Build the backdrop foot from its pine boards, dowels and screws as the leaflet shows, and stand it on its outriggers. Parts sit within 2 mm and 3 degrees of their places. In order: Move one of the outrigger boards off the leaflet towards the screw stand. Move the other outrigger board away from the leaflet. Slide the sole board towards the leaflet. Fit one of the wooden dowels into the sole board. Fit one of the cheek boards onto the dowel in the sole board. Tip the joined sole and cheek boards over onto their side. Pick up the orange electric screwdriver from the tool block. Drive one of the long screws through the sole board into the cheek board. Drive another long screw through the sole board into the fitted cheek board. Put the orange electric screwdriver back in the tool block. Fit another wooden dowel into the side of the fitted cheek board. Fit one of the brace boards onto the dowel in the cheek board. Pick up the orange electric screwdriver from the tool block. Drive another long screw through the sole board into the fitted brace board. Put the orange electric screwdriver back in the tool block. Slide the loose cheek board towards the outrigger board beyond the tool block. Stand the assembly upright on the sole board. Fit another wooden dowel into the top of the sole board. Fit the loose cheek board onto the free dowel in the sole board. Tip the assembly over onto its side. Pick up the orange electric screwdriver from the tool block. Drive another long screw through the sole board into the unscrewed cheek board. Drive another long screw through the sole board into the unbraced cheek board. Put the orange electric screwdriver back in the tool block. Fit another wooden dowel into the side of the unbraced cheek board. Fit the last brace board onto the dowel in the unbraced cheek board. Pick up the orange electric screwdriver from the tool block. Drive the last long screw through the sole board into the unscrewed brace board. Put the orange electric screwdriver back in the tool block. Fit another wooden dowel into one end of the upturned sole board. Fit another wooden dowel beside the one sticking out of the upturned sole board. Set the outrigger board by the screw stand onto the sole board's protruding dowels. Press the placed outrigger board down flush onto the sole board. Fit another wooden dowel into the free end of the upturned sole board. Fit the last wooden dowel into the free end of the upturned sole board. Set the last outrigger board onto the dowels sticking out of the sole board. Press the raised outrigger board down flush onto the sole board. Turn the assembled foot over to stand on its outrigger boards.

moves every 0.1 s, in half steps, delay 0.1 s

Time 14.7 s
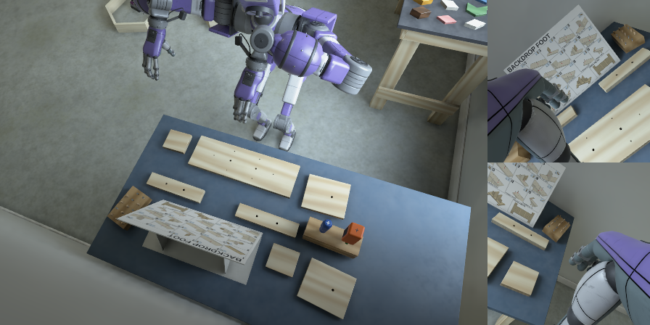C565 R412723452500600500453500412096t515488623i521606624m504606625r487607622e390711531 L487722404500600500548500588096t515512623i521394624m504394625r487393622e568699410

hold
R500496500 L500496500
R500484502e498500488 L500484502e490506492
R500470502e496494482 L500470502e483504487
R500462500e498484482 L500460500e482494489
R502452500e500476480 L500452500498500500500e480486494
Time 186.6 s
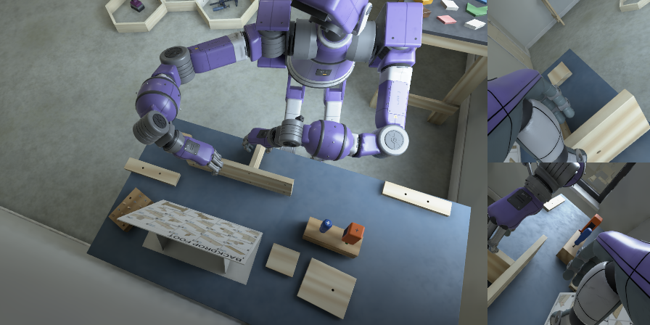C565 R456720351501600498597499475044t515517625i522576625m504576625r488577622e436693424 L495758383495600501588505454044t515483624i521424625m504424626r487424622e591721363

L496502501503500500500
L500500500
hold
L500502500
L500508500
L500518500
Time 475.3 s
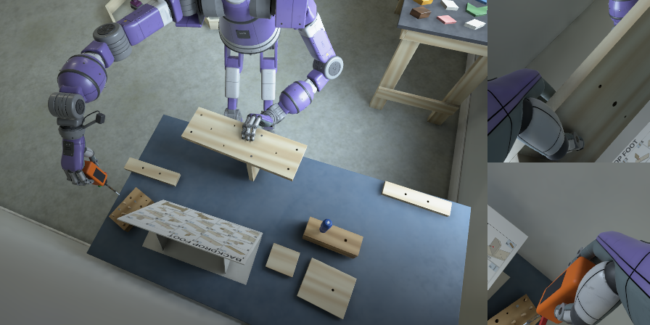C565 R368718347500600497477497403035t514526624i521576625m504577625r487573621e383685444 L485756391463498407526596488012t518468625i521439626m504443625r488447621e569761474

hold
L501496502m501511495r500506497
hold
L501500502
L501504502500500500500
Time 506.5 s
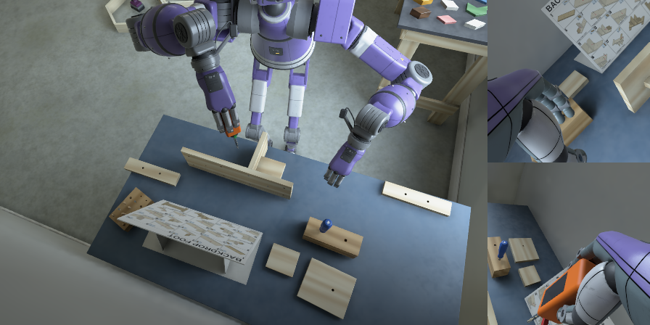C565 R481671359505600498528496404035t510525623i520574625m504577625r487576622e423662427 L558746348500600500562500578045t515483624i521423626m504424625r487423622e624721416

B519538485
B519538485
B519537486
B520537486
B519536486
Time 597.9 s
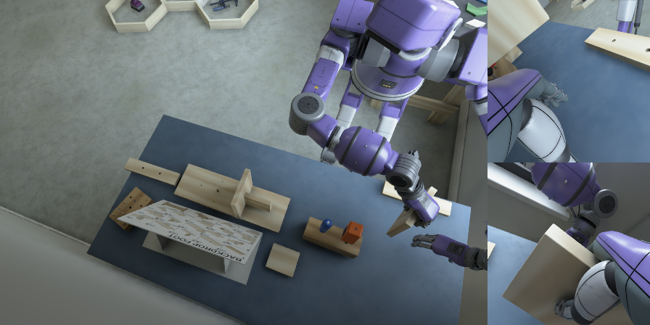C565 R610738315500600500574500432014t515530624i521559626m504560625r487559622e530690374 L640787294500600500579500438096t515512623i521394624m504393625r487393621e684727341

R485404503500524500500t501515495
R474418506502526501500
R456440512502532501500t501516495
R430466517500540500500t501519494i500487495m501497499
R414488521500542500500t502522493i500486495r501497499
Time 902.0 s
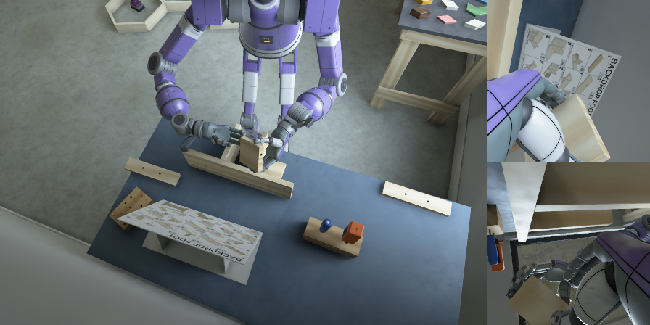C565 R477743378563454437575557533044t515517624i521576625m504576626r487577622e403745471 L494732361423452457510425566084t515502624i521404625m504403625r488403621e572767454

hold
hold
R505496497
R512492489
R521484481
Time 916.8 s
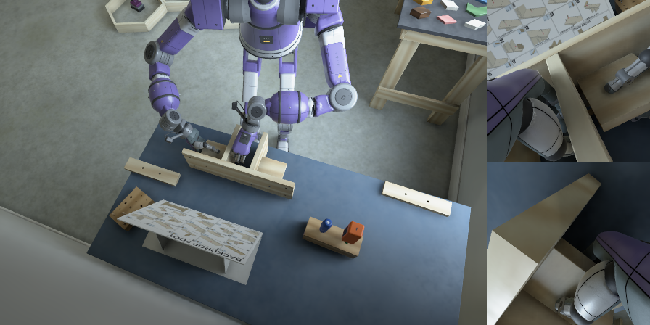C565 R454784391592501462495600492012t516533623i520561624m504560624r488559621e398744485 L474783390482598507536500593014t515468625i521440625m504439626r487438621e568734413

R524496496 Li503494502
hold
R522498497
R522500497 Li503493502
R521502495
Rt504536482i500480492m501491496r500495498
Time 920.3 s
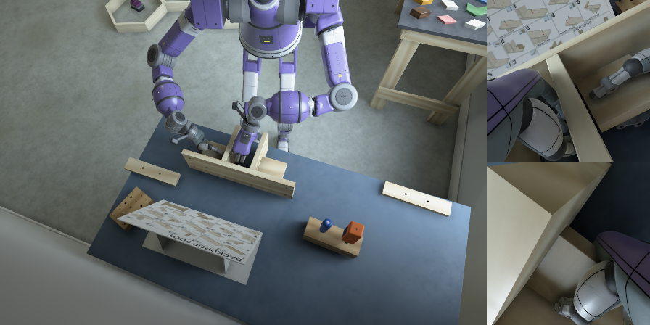C565 R459784389592501461495600492012t518532624i520560624m504559624r488558621e400746482 L474783390482598507536500593014t515468625i521440626m504439626r487438621e568734414

R539496493t502534484
R539494493
hold
Li505491502
R535496495
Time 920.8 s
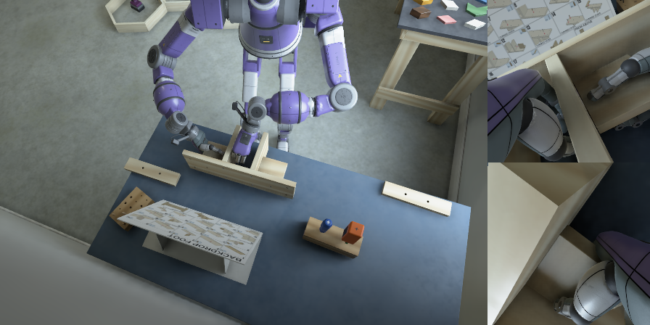C565 R460784388592501462496600492012t518532623i520560624m504559624r488558621e400746482 L474783389482598506535500593014t515468625i521440625m504439626r487438621e568734414

R535498495
R534500496
hold
hold
Li505490503
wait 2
R537498497 Li505490502
R538498495 L475500517
R543498495
R544498494
R544496494 Li506490502
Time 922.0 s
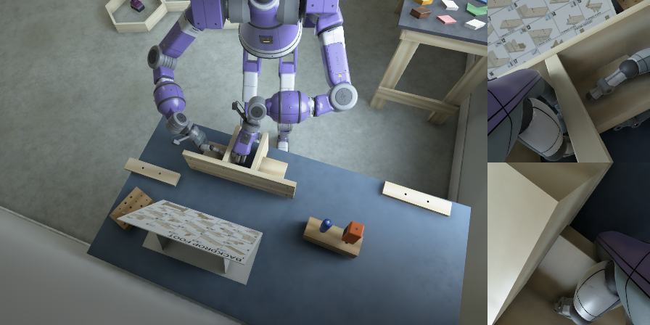C565 R460784388592501462495600491012t518532624i520560624m504559624r488558621e401747481 L474783389482598506535500594014t515468625i520439625m504439626r487438621e568734414

R544494496 L473500517
hold
R541496496
R541498496 Li507489503
R541500496
Li507488503
hold
R541498496
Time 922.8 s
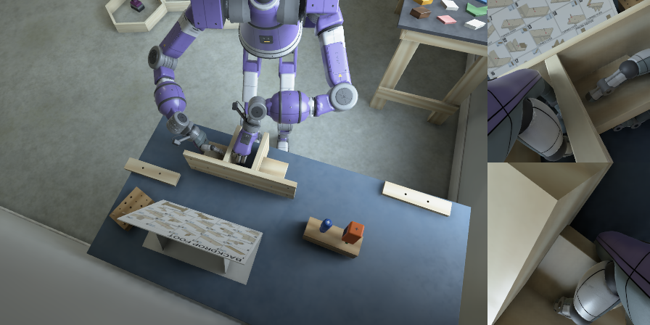C565 R461784388592501462496600491012t518532624i520560624m504559624r488558621e401747481 L475783389483598506535500594014t515468625i520440625m504439626r487438621e568734414

hold
Li508488503
hold
Li508487502
R543498495
Li508487502
R544498494
R544496494 L469500519
R500500500500500500500 L500500500500500500500
hold
Li507491502
Li503496501
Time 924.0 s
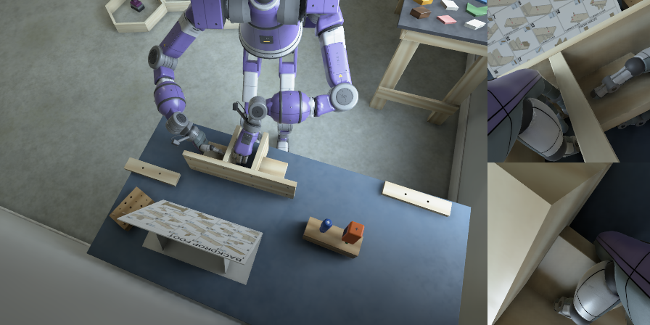C565 R460784388592500462496599491013t518532624i520560625m504560624r488558621e401747481 L476783389483598506533500594017t515468625i526432627m504439626r487438621e569734414

Li502497501
Rt502532485i500483493r500496498 Li501498500
Rt502531486m500493497 Li500499500
Ri500484494 Li499500500
Rt501530487 Li499501500
Ri500485494m501494497r501497499 Li499502500
R508500497 L497502502i499503499
Li499503499
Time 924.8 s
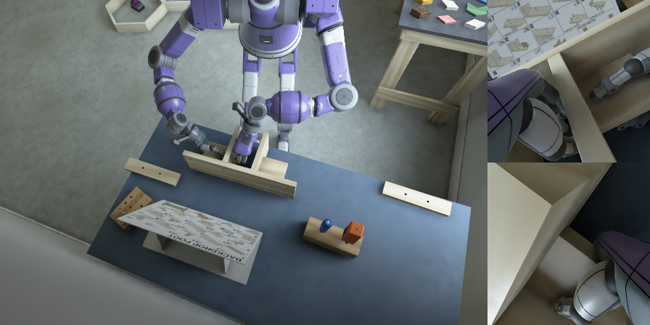C565 R460784388592500462496599491013t518532624i521560625m504559624r488558621e401747481 L475783389483598506534500594017t515468625i524434627m504439626r487438621e568734414

R506500498 Li499504499
Li498504499
Rt501524491i499488496m500495498r500497499
Rt500508498i500496499m500498500r500499500 L501500502i499503499
Rt500499500i500501500m500501500r500501500 L504500499
Rt500499500i500501500m500501500 L508498497
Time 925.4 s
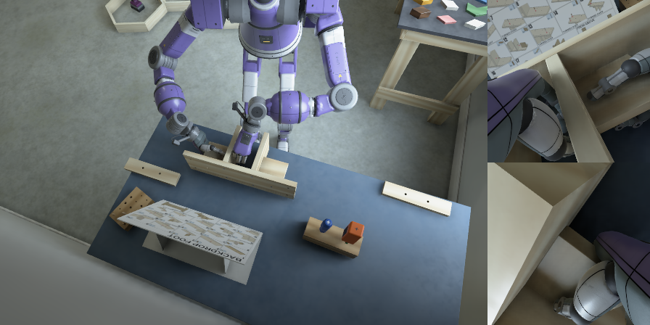C565 R461784388592500462496600491014t518531624i521561625m504560625r488558622e401747481 L475783389483598506535500594014t515468625i521439625m504439626r487438621e569734414

Rt500499500i500502500m500502500r500502500 L511494495
R501500502t500499500i500502500m500503500r500503500 L511484495i500499500
R499500503t500495500i500506500m500506500r500508500 L509474496
R495500511t498488499i500511500m500511500r500512500 L506466498
R492500520t498488500i500511500m500512500r500513500 L502460499
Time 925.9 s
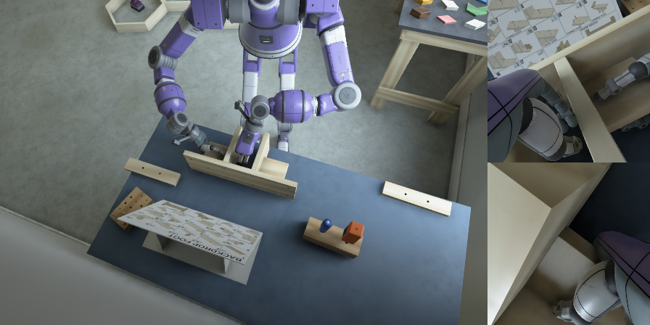C565 R461784388592500462496600491024t518527624i521566625m504565625r488565621e400747482 L478778388483598506535500594014t515468625i521439625m504439626r487438621e571731413

R494500533t498493500r500510500 L500454500e501474487
R497500546m500504501 L500454500
R503500557i500501500 L500454500
R506500561 L500454500
R508500560 L498460501
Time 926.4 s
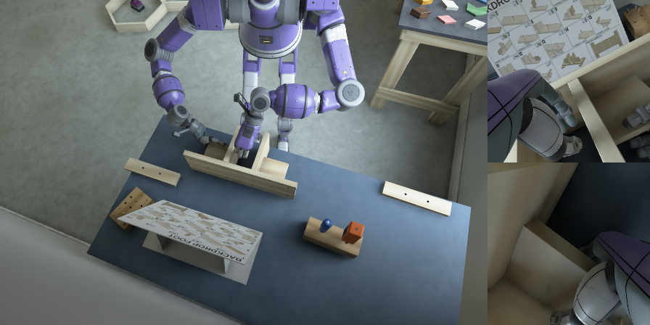C565 R460784400592501461495600491043t515517624i521576625m504576626r488577622e395742493 L478766388483598506535500594014t515468625i521439625m504439626r487438621e571725410

R507500556 L500466500
R506500540 L500478500
R504500524 L500486500
R502502513 L500494500
hold
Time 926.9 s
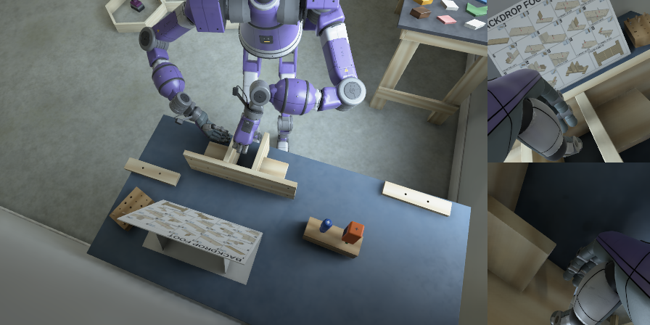C565 R462784411592501461495600491043t515517624i521576625m504576626r488577622e393738499 L478759388483598506535500594014t515468625i521439625m504439626r487438621e570723409

R500500500
hold
L500498500
L500486500
L502472499e500480493
L503452498500498500500e499468488
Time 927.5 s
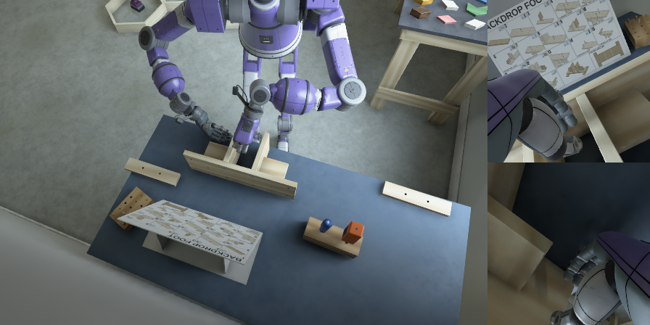C565 R462784411592501462496600491043t515517624i521576625m504576626r488577622e393737499 L478757388483598506535500594014t515468625i521439625m504439626r487438621e570721408

L503438498
L502444499
L502462499499500498500
L502482499
hold
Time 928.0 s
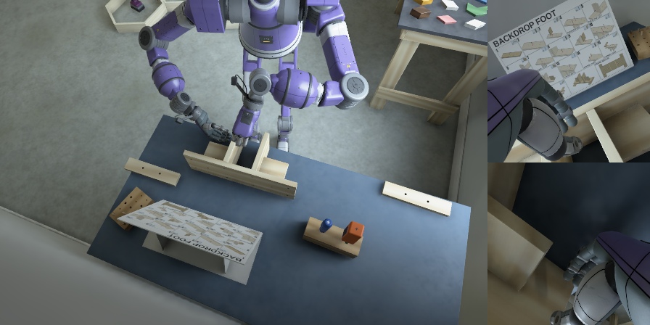C565 R462784411592501462496600491043t515517624i521576625m504576626r488577622e393738499 L479745387483598506534501594014t515468625i521439625m504439626r487438621e570715406

L500500500
hold
R498498501
R493486500
R487470502
R475448503
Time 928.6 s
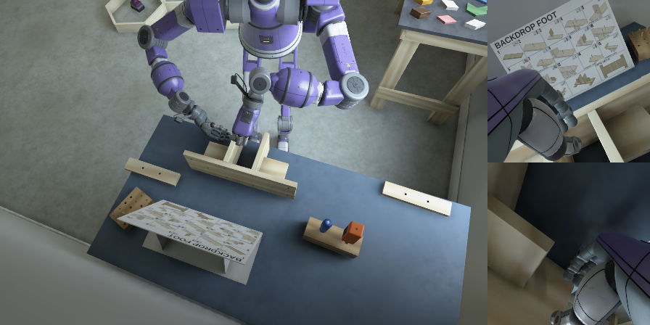C565 R460781411592501461495600491043t515517624i521576625m504576626r488577622e391735500 L479744387483598505534501594014t515468625i521439625m504439626r487438621e569714406

R466428504
R460416506
R460416506
R469432504
R478450503
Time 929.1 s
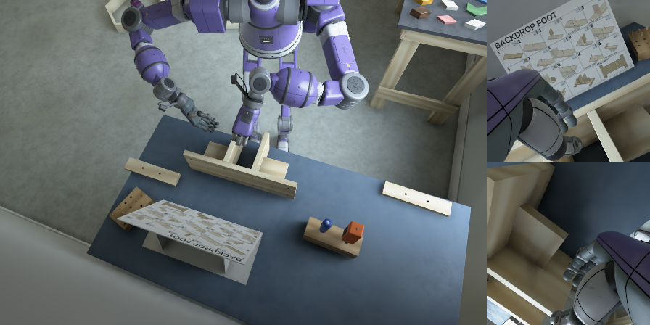C565 R450760413592501461495600491043t515517624i521576625m504576626r488577622e382713501 L479744387483598505534501594014t515468625i521439625m504439626r487438621e569714406

R481458501e490446502
R483460500e499484516
R478448503499498498500e508524536
R465426505e513540547
R459414507e513536537
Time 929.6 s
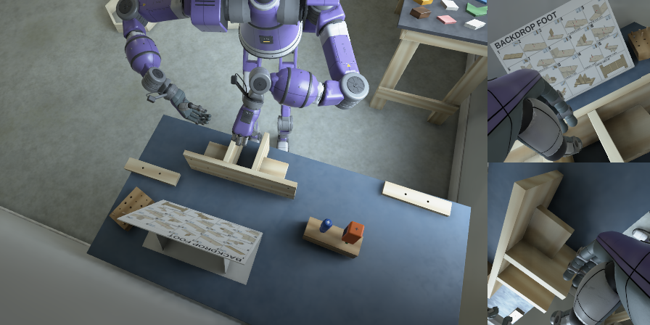C565 R445748413593501462496600491043t515517624i521576625m504576626r488577622e382708504 L479744387483598505534501594014t515468625i521439625m504439626r487438621e570714406

R460414506e508518521
R468428503
R477450502
R486472500
R494490499
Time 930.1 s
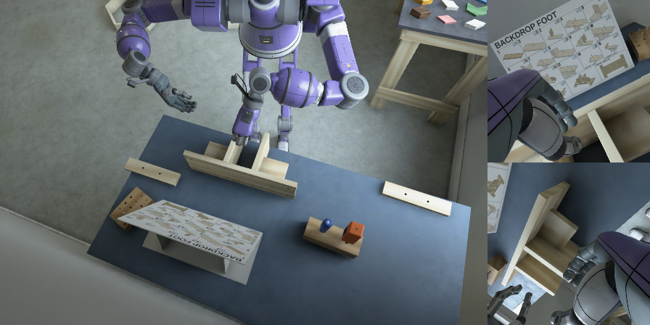C565 R436730415593501462496600491043t515517624i521576625m504576626r488577622e384713510 L479744387483598505534501594014t515468625i521439625m504439626r487438621e570714406

hold
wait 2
B501501500
B503505500
B505509500
B508514500
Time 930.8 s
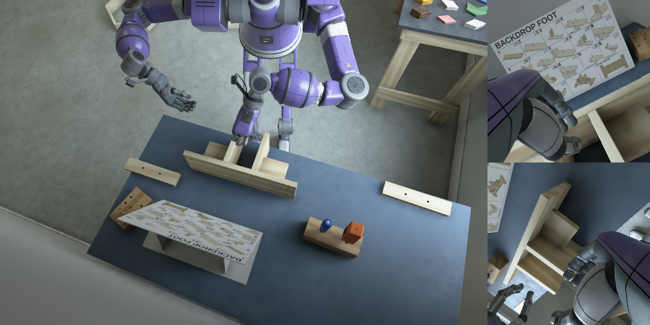C565 R437729414593500462496599491043t515517624i521576625m504576626r488577622e386713509 L479744387483598505534501594014t515468625i521439625m504439626r487438621e571714404

B511519500
B514523501
B516526501
B518529500
B519532500
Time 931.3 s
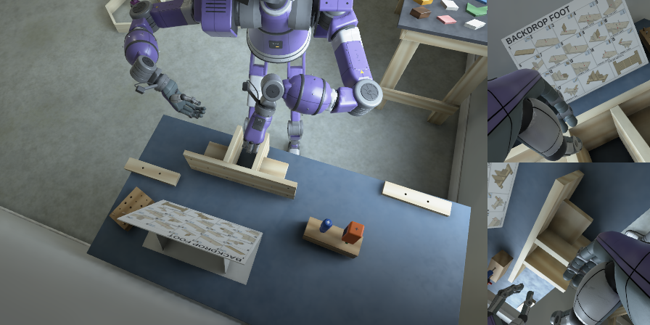C565 R448729405593500462496599491043t515517624i521576625m504576626r488577622e397713499 L491744378483598505534501594014t515468625i521439625m504439626r487438621e583714395

B520534501
B521535501
B522537501
R502500499 B522536500
B522536500
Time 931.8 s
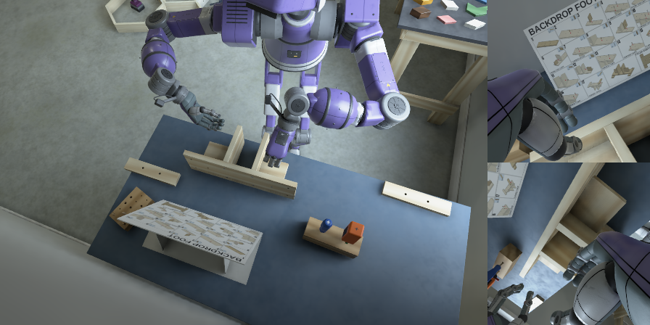C565 R464729392593500463496599491043t515517624i521576625m504576626r488577622e412713487 L507744365483598505533501594014t515468625i521439625m504439626r487438621e598714384

B521535501
B520534501
B519532500
B518530500
B516527501
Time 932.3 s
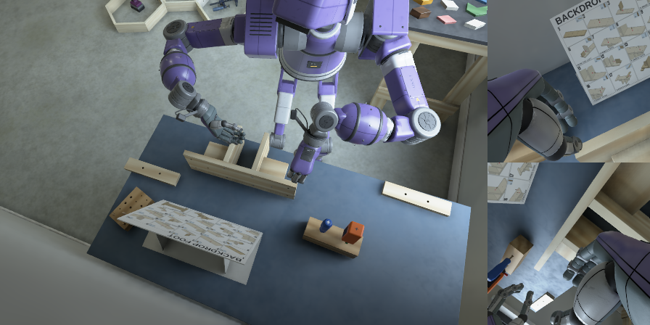C565 R482729378593500463496599491043t515517624i521576625m504576626r488577622e429713473 L525744351483598505533501594014t515468625i521439625m504439626r487438621e615714370

B514524501
B512519500
B509515500
B506510500
B503506500
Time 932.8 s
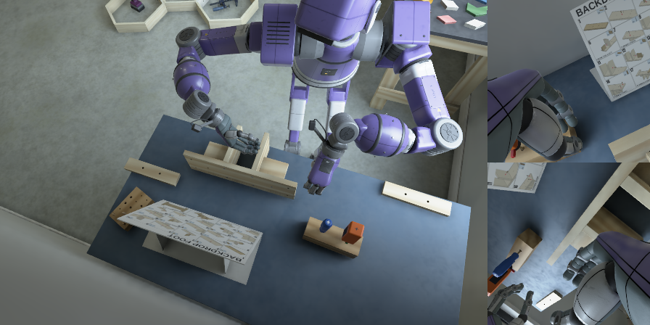C565 R493729369593500463496599491043t515517624i521576625m504576626r488577622e440713464 L536744342483598505533501594014t515468625i521439625m504439626r487438621e627714361

hold
hold
hold
L500500500
hold
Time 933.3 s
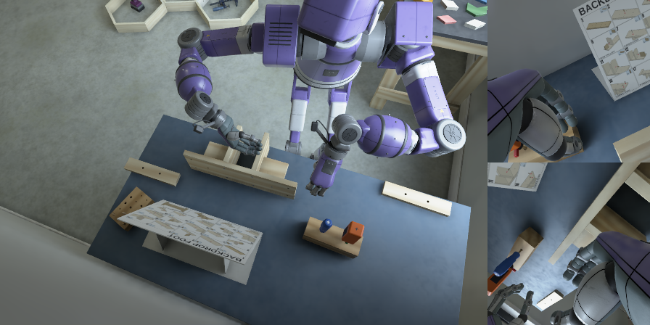C565 R494729368593500463496599491043t515517624i521576625m504576626r488577622e442713463 L537744341483598505533501594014t515468625i521439625m504439626r487438621e628714360

hold
hold
L514500495499502498500
L534502489498504497500
L557502480498508494500
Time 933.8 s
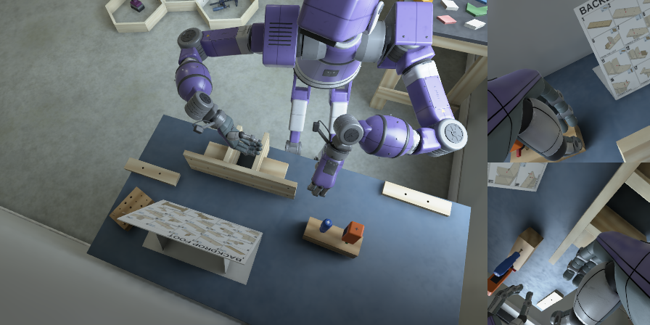C565 R494729368593500463496599491043t515517624i521576625m504576626r488577622e442713463 L541744340485599505535501594014t515468625i521439625m504439626r487438621e631714361

L577502474497510492500
L588502469497512492500
L592504468497512492500e581484534
L594504467496512491500e576480537
L592504468496514491500e569484540
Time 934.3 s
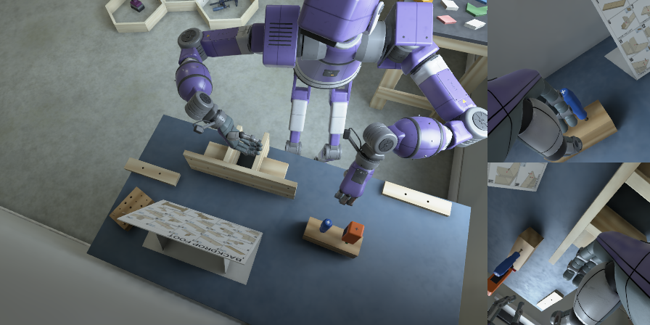C565 R495729368593500463496599491043t515517624i521576625m504576626r488577622e442713463 L562745333492600503544501590014t515468625i521439625m504439626r487438621e648712367

L591504470496512491500e563486542
L585504471496510491500e554486540
L565500478497508492500
L543502485499506496500
L520502494
